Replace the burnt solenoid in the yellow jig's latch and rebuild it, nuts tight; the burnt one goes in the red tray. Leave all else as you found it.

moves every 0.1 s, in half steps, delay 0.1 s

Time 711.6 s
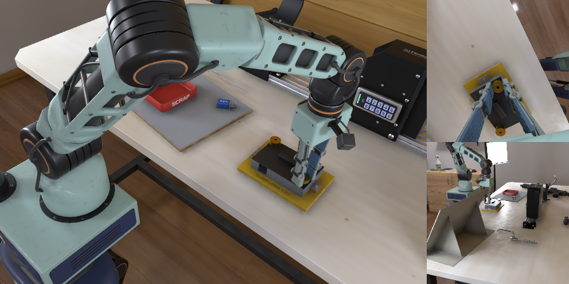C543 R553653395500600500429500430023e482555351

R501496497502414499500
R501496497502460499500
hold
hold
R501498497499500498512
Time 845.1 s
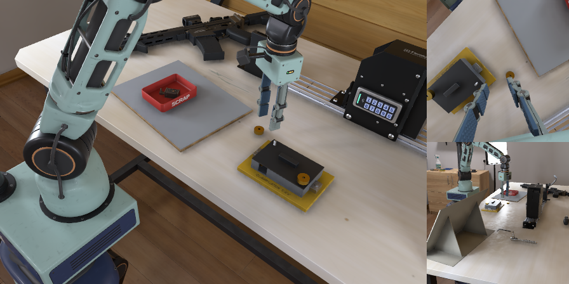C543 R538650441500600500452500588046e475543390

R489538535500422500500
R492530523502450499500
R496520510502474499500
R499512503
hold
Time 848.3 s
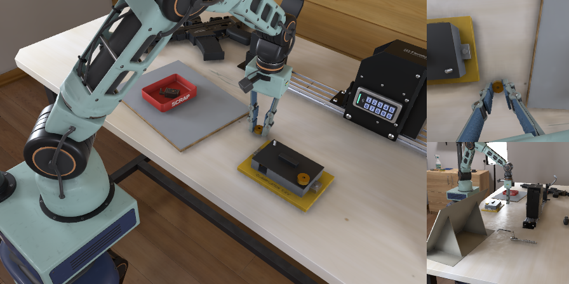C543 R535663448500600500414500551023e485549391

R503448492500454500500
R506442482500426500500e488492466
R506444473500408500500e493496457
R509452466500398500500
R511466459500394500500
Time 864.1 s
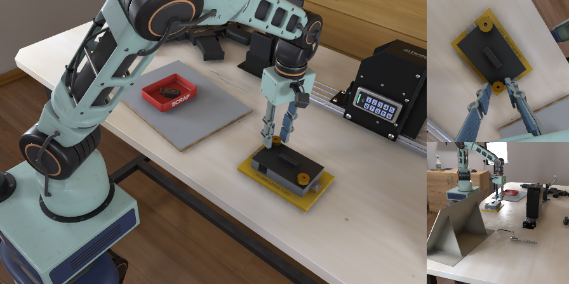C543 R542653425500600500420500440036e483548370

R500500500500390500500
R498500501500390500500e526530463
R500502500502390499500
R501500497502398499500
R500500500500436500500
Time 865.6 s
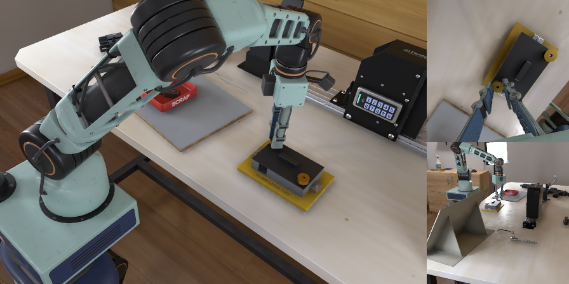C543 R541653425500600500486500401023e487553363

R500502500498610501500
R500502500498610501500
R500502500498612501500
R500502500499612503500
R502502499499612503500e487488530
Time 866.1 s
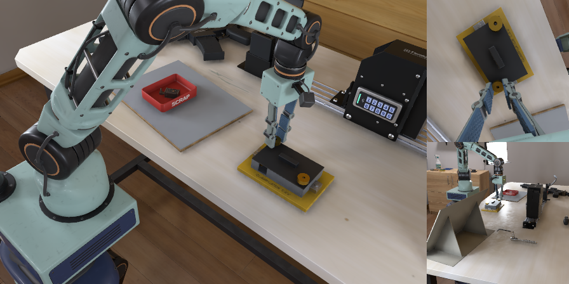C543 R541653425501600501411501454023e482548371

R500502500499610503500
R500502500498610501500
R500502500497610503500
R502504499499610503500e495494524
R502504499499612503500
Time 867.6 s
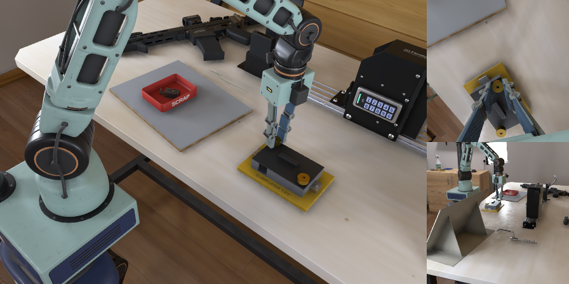C543 R541653425501600500594499534023e472541393

R502504499499610503500
R502504499498612501500
R502504499498604501500
R502504499498564501500
R502504499498522501500
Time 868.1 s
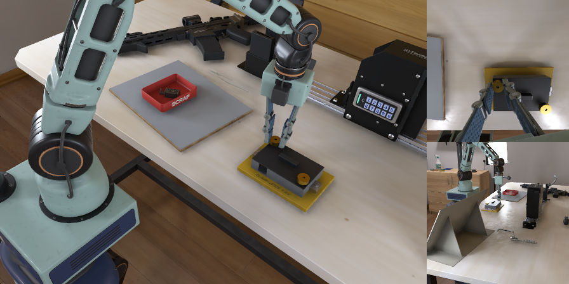C543 R541653425500600500584500446023e470541396

hold
hold
R502504499500498500512
hold
hold
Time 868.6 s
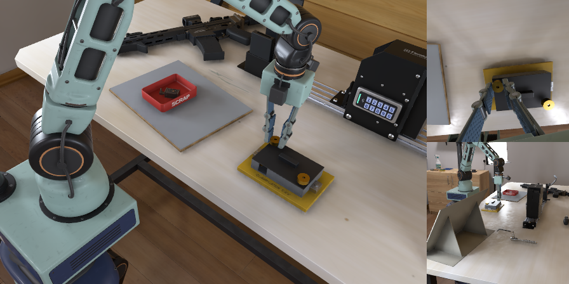C543 R541653425501600500584500445026e470541396

hold
R500500500500492500500
R500500500500454500500
R500500500500412500500
R498500501500390500500e508502479
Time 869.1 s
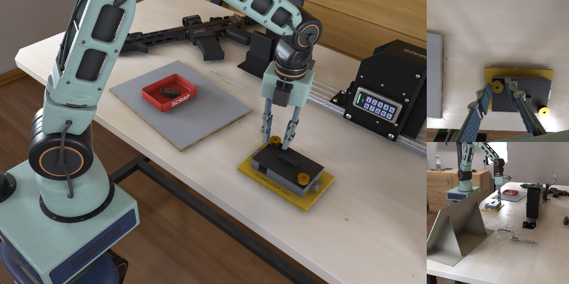C543 R542654425500600500597500476036e471541395

R498500501500388500500
R500500500500390500500
R500500500502390499500
R500500500502388499500
R500500500500390500500e510504478
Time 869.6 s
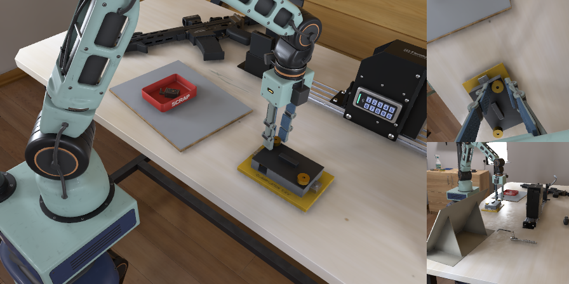C543 R542654425501600500568499573036e473541390

R500500500500388500500
R502500499500388500500
R500500500502390499500
R500500500502390499500
R500500500500388500500e513506475
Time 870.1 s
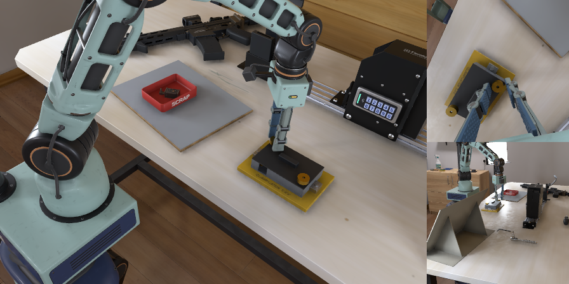C543 R542654425500600500479500598036e475542386

R500500500500390500500
R500500500500390500500
R498500501500390500500
R500500500502390499500e515512470
R502500499502390499500
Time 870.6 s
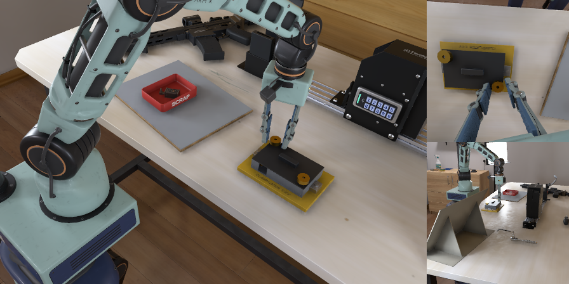C543 R541654426500600500402500520036e479545378

R499500498500388500500
R498500501500388500500
R501500502502388499500e521520463
R502500499502390499500
R499500498502390499500
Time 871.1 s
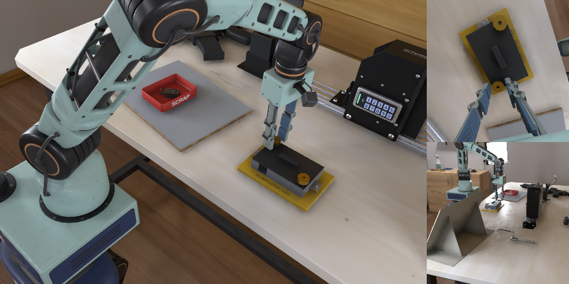C543 R542654425500600500435500424036e484550369

R498500501500390500500
R500500500500390500500e526532463
R502500499502398499500
R500500500502436499500
R498500501500478500464
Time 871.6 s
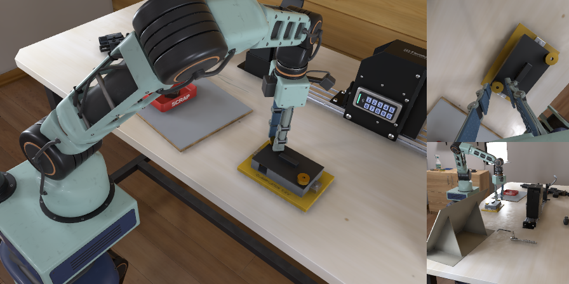C543 R542653425500600500519500402036e489557360

hold
R502502499
hold
hold
hold
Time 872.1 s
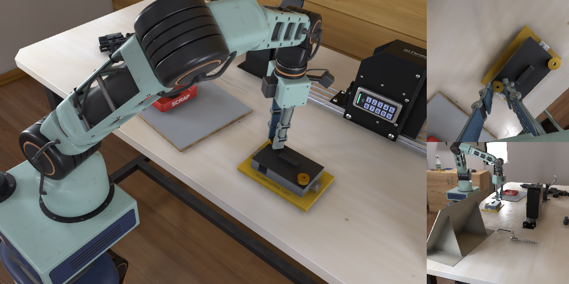C543 R541653426500600500521500402024e490557360

R502500499500508500500
R502502499500546500500
R500502500500588500500
R500502500498610501500e479472533
R502502499498614501500
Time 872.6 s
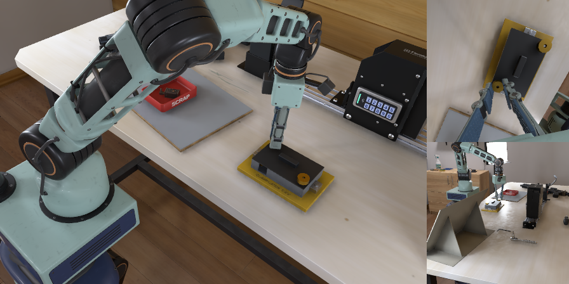C543 R541653425500600501466501406023e486552365

R502502499498612501500
R502502499498610501500
R502502499498610501500
R502502499496610502500e487486531
R502502499497612503500
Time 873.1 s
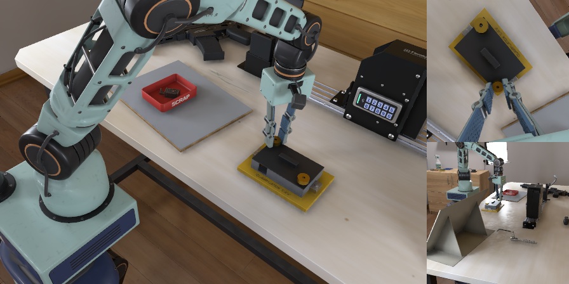C543 R541653425501600500401501484023e480546375

R502502499499612503500
R500502500498610501500
R500502500498610501500
R502504499499610503500e492496523
R502504499499612503500
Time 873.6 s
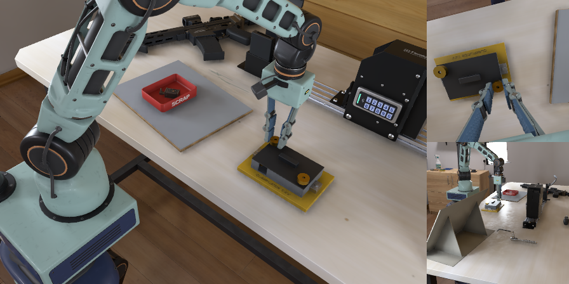C543 R541653425500600500437500578023e476543383

R502504499499612503500
R500504500498612501500
R500504500498612501500e494496518
R500504500498610501500
R502504499498610501500
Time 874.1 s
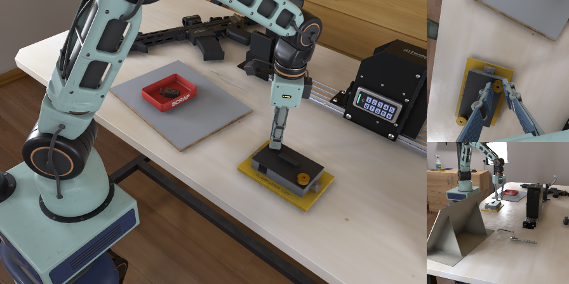C543 R541653425500600500538499593023e474542388

R502504499498610501500
R502504499498610501500
R500504500499610503500e497500514
R502504499499612503500
R502504499499612503500
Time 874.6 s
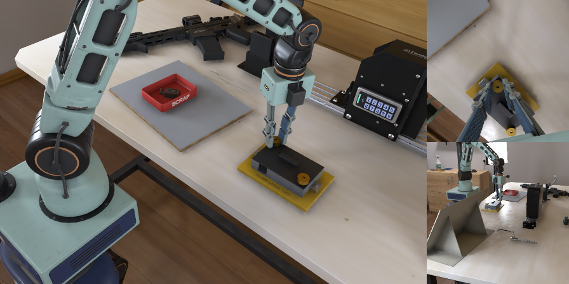C543 R541653425500600501597499523023e472541392

R502504499498610501500
R502504499498604501500
R502504499498564501500
R502504499498522501500
hold
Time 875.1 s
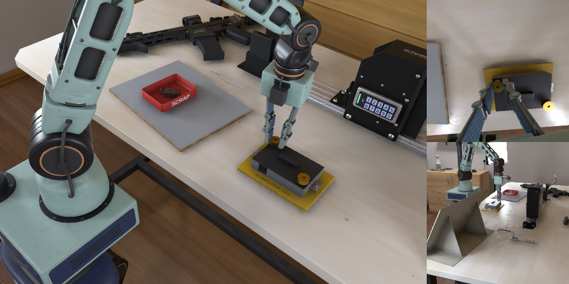C543 R541653425501600501584500445023e470541397

hold
R502504499498498501512
hold
hold
hold
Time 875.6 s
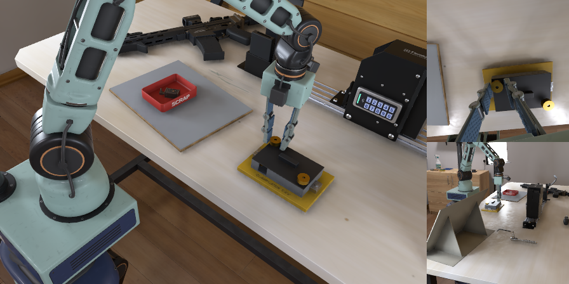C543 R542654425500600500584500445036e471541397

R499500503500492500500
R499500503500452500500e505502487
R500500500500410500500
R501500497502392499500
R500500500502390499500
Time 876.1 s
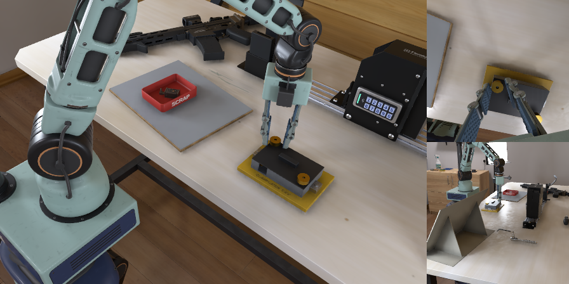C543 R542654425500600500599500488036e472541395

R498500501500390500500
R498500501500390500500
R500500500500388500500e512504477
R500500500500390500500
R502500499502390499500
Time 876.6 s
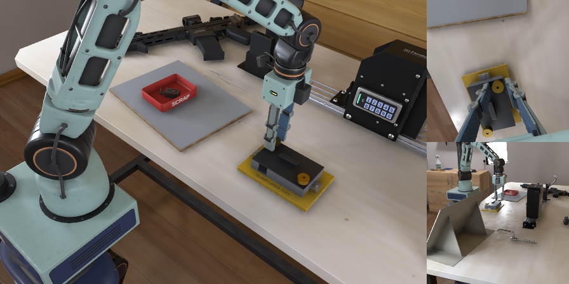C543 R541654425500600500559500581036e473542390

R500500500503390501500
R500500500500388500500
R500500500500388500500
R500500500500390500500e512506473
R500500500502390499500
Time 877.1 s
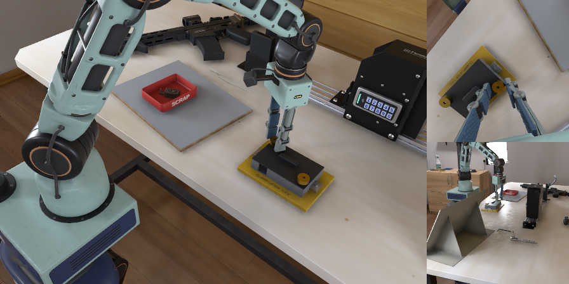C543 R542654426500600500450500586036e476543384

R500500500502390499500
R498500501500388500500
R500500500500390500500e516512471
R502500499502388499500
R502500499502388499500
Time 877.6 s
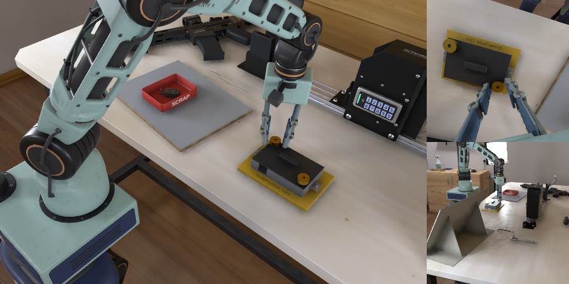C543 R542654425500600500400500499036e480546376

R498500501500388500500
R500500500499390498500e519520464
R500500500502390499500
R499500498502390499500
R500500500502390499500
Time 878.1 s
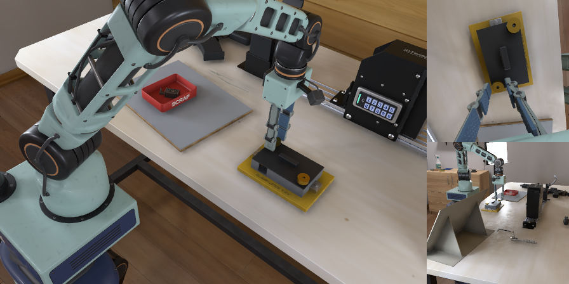C543 R542654425500600500452500412036e485551367

R500500500500390500500
R502500499500396500500
R500500500502434499500
R500500500500478500464
hold
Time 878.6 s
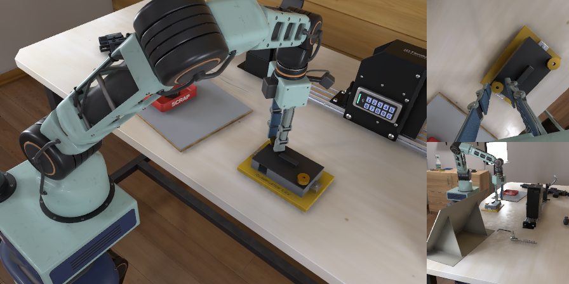C543 R542654425500600500521500402035e489556360

hold
hold
hold
hold
R499500498500508500500
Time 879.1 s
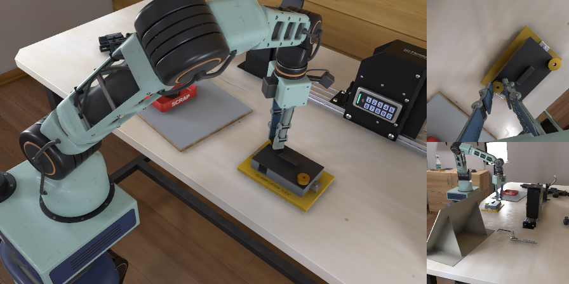C543 R542654426500600500521500402024e489556361

R499500498500544500500e491490508
R499500498500584500500
R500502500500602500500
R500502500498604501500
R500502500498604501500e481476532
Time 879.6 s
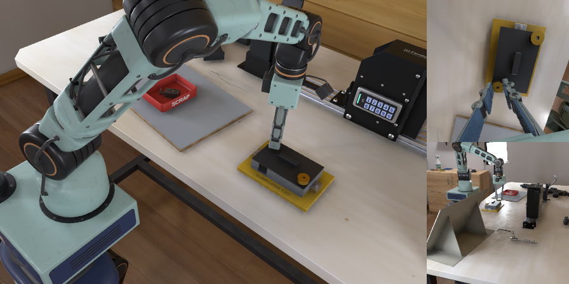C543 R542654425500600500451500413023e485551367

R500502500498602501500
R500502500498604501500
R500502500499604503500
R501502502499604503500
R501502502499604503500e490492528
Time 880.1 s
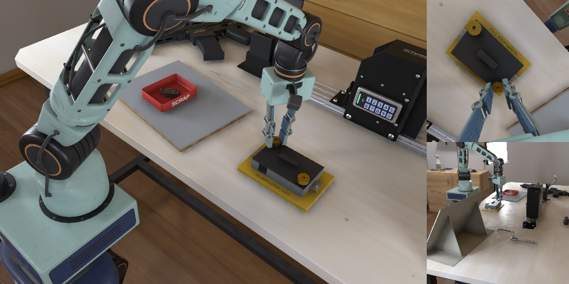C543 R541654425500600501400500493023e479545376

R501502502498604501500
R501502502499604503500
R501502502499602503500
R503502501499602503500e495496519
R503502501498604501500
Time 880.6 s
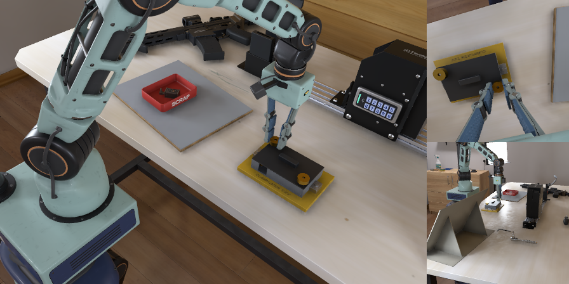C543 R541654425500600500432500573023e477543382

R503502501498602501500
R503502501500602500500
R503502501500604500500
R502502499498604501500e497498514
R502502499498602501500
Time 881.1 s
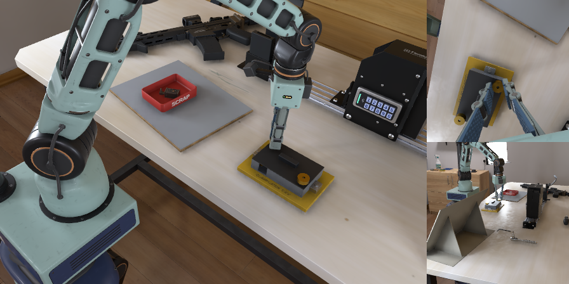C543 R541654425500600500531500595023e474542388

R502502499500588500500
R502502499500574500500
R500502500500568500500
R500502500500566500500
R500502500498564501500
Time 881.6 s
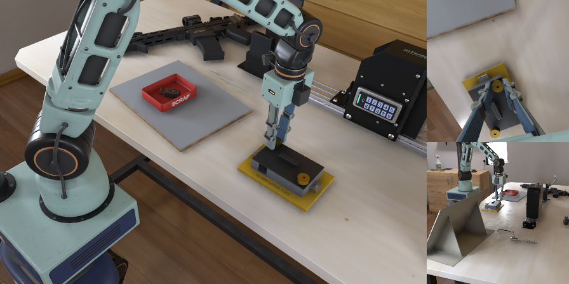C543 R541654425500600500582500558026e473541391

R501502502498564501500
R501502502500564500500
R500502500500558500500
R500500500500536500500
R502500499500516500500
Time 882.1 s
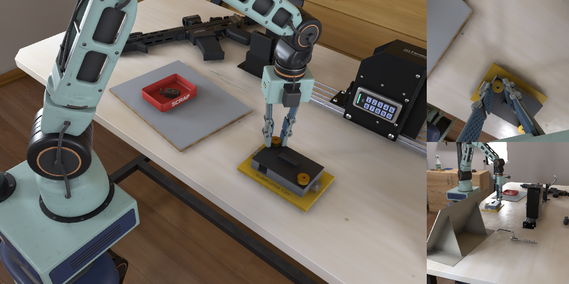C543 R541654425500600500600500506025e472541394

hold
hold
R502500499500504500516
hold
hold
hold
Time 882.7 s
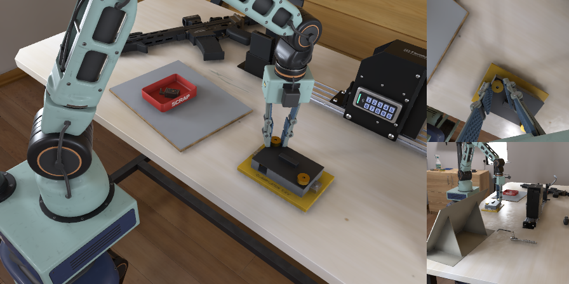C543 R542654425500600500600500504038e472541394

hold
hold
R498496501
R498488501
R500474500500500500540
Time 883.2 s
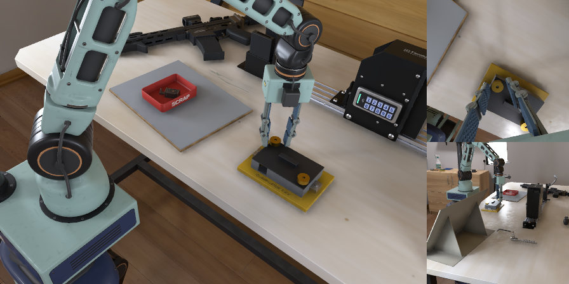C543 R541653425500600500600500503041e471541394

R499456498500500500540e485492489
R490438496500500500540
R472424490500500500540
R452424484500500500540
R435436475500500500540
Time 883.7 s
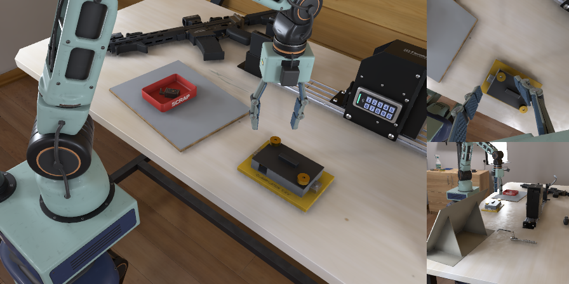C543 R535636423501600500600499503093e459536391

R438454476499500503540
R454474483499500503531
R476490490
hold
hold
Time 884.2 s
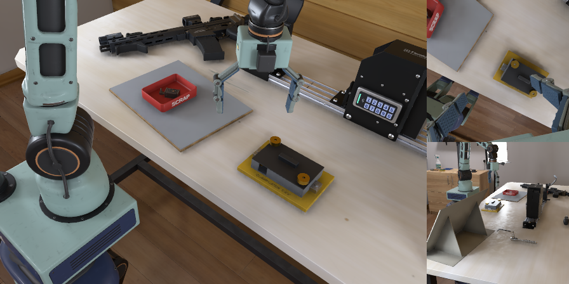C543 R525629419501600500600499503138e447533389

hold
R500500500
hold
hold
hold
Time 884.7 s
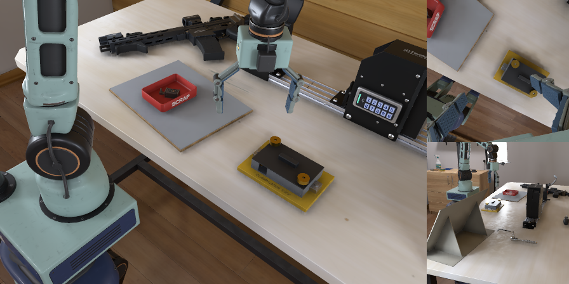C543 R525629419500600500600500503138e447533389

hold
hold
hold
hold
hold
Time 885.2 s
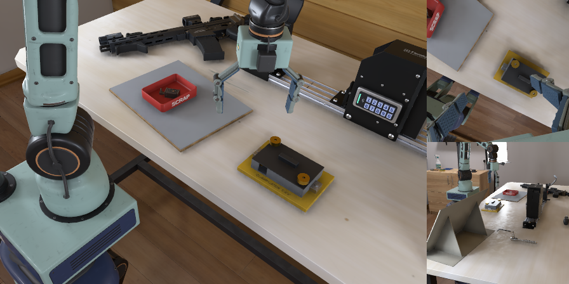C543 R525629419500600500600500503138e447533389

done
